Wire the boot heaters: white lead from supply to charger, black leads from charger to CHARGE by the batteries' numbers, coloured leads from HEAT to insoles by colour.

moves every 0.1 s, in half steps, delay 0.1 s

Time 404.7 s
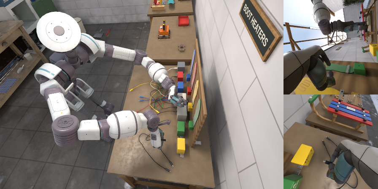C551 R510761353532589533476542412000t524543633i527568636m509555579e395664331 L550720396573506432553557563011t524464633i526420636m509446593e469734547

R540572498 L495500472e502504475
R523546497 L497498483e502502486
R510522498 Le501500494
Rt502511495i502490494 L497498497
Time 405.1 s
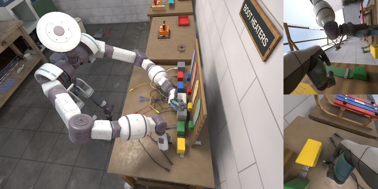C551 R519776353533588533476542412000t524543633i527568636m509556579e404673337 L549720389573506432553557563011t524464633i526420636m509446593e469735542

Rt502507497i501494497
Rt502506498i501495498
hold
Ri501494497
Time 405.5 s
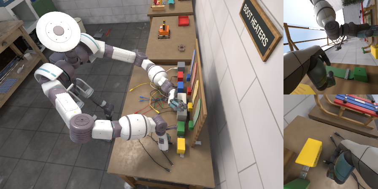C551 R520777354533588533476542412000t525543633i527569636m509556579e405674338 L549720389573506432553557563011t524464633i526420636m509446593e469735541

hold
hold
hold
hold
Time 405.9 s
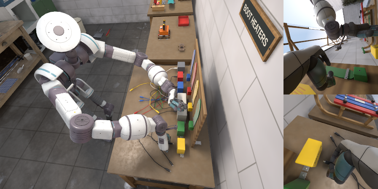C551 R520777354534588533476542412000t525542633i527569636m509556579e405674338 L549720389573506432553557563011t524464633i526420636m509446593e470735541

R507496503500498500500
R516494507500496500500
R519494506
R517498501
R516500498
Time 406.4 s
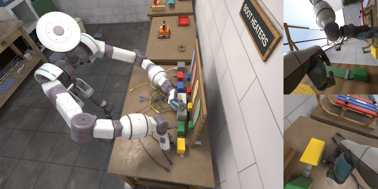C551 R522776355533588533477542412000t525543633i527569636m509556579e407674339 L549720389573506432553557563011t524464633i526420636m509446593e469735541

R516500498
R513500499
R512500497500500500500
hold
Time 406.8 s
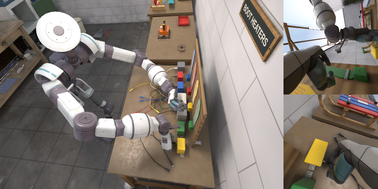C551 R525776354533588533477542412000t525543633i527569636m509556579e409675341 L549720389573506432553557563011t524464633i526420636m509446593e470735541

hold
Rt502508497i502492496
Rt502509496i502491495
Rt502512494i502488493m500500501
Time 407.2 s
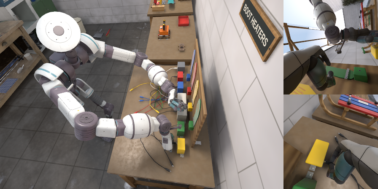C551 R526776354533588534477542412000t524543633i527569636m509556579e409676341 L548720389573506432553557563011t524464633i526420636m509446593e470735541

R507498499t504520489i504481487
R512498499t505527484i506475482
R513500499
R514500498t505528484i506475482
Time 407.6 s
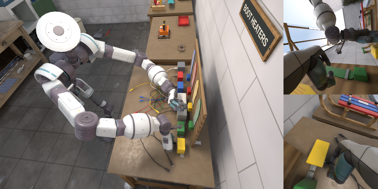C551 R527776354533588534477542412000t524543633i527568635m509555579e410676342 L548720389573506432553557563011t524464633i526420636m509446593e470735541

R517500497m500500499
R519500497
hold
hold
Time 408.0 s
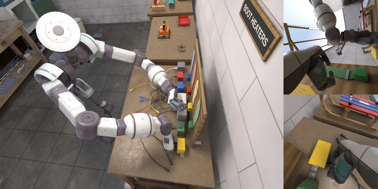C551 R528776354533588534477542412000t523544633i527568636m509556579e411677343 L548720389573506432553557563011t524464633i526420636m509446593e469735541

R510498498
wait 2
R504498500
R498498499
hold
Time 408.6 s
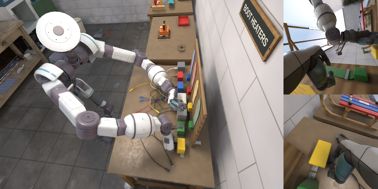C551 R528776354533588533477542412000t523544633i527569636m509555579e411677343 L548720389573506432553557563011t524464633i526420636m509446593e470735541

hold
hold
R504500500t505521488i505479487
R507498499t502508496i502492496
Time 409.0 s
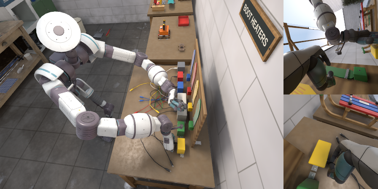C551 R528776354533588534477542412000t523544633i527568636m509555579e411676343 L549720389573506432553557563011t524464633i526420636m509446593e470735541

R504492495t500499500i500500501
R503486493i500501500
R499476488t500499500
R495468487t500499500i500501499 L497500501
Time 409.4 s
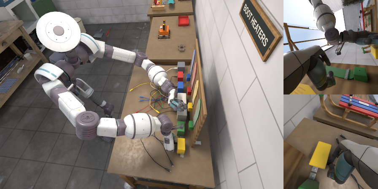C551 R529774353533588534477542412000t523543634i527570637m509555579e410676343 L549720389573506432553557563011t524464633i526420636m509446593e469735541

R490460487t500497500i499504499m500499503 L486498502
R486458492t501494500i499508499m500500507e484472486 L472498505
R473448497t501492500i499509499m500501508e472458479 L452500509
R461436500t501495500m500500508 L436500511
